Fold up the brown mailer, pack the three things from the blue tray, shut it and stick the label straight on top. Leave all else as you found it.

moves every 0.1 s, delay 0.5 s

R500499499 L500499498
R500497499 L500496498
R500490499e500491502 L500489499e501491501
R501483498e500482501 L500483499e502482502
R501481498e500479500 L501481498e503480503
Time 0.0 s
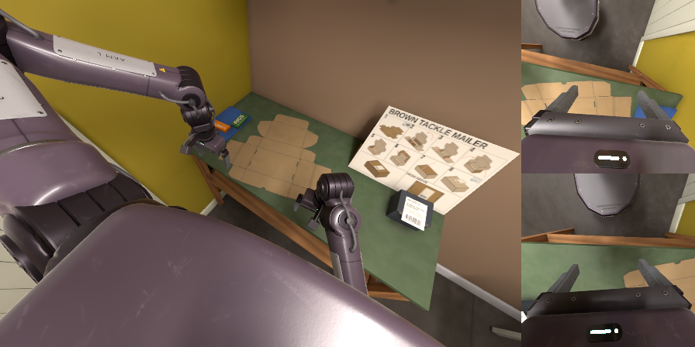C557 R549642302500600500413500549110e555618217 L461626352500600500413500549110e409516318 E529557

R501486498e499484501 L500485497e502485502
R500493499e499492502 L500492498e502492501
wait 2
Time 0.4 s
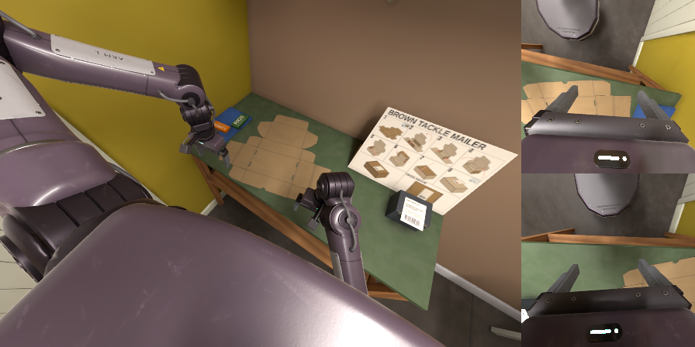C557 R549641302500600500413500549110e555619217 L461626352500600500413500549110e409517318 E529557

hold
hold
R499502495506495497460 L501516490505503494460
R497505492511490494460 L502533481509505489460
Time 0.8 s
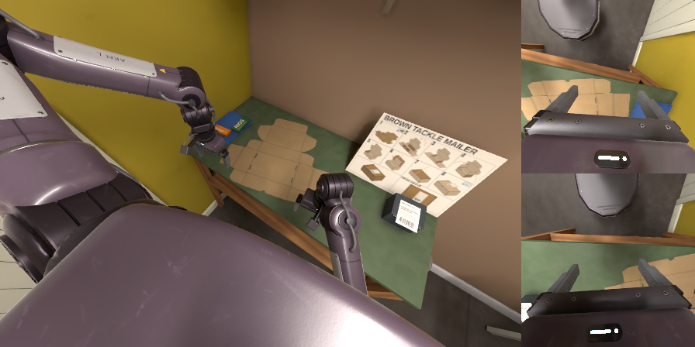C557 R549642302500600500413500549110e555618217 L461627352500600500413500549110e409516318 E529557

R494506489512489493460 L503537477509508489460e472532481
R494505490512489493460 L504533479509511492500
R496506492512488493460 L504526484507513498500
R497506492512488493460 L505519488504514504460
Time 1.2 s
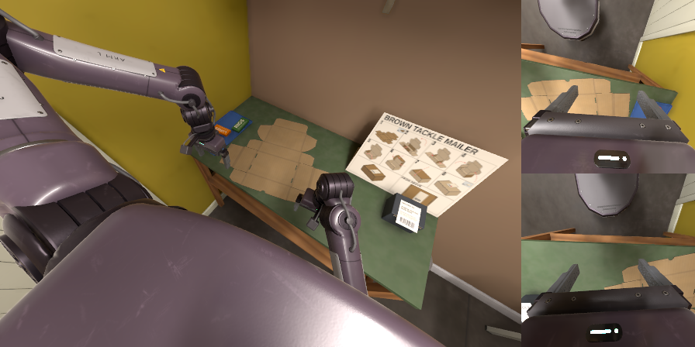C557 R549642302500600500413500549110e555618217 L461627352500600500413500549110e409516318 E529557

R497505492511489493460 L503512493502513506460
R496504492509489494500 L498505496500509506460e487554483
R495504491509489494500 L498501497499509507500e489573477
R494503489510488494500 L500500495498511508500
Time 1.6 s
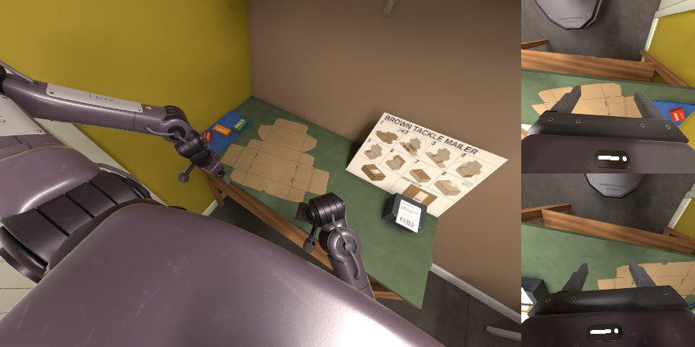C557 R547645299510597520406503533070e566617206 L463643344516598512422505562092e399528312 E529557

R498503488508487496500 L501500496497512509500
R500504489506488497500 L503498498497512509500e518530512
R499503489506489497500 L504497498497511509500e516508521
R500502490505489498500 L501496499497508507500e513493522
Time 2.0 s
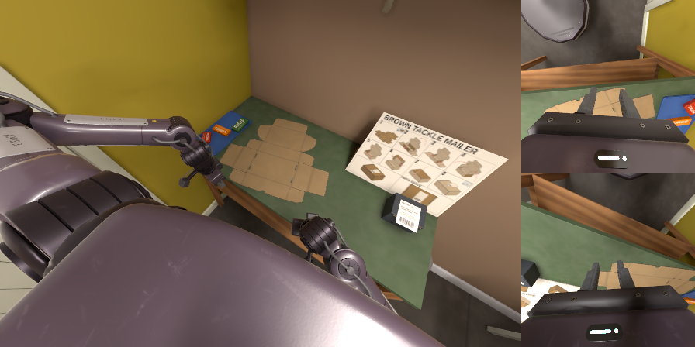C557 R544647296515591537402510517030e585611202 L462648341510599512434498575034e393544308 E529557

R500502489503489499500 L499497499498506505500e510486519
R500502486502488499500 L498497498498506505500e510486518
R503502485501486499500 L499497497498506505500e511486518
R507503484499484500500 L499497499498506505500e511486517
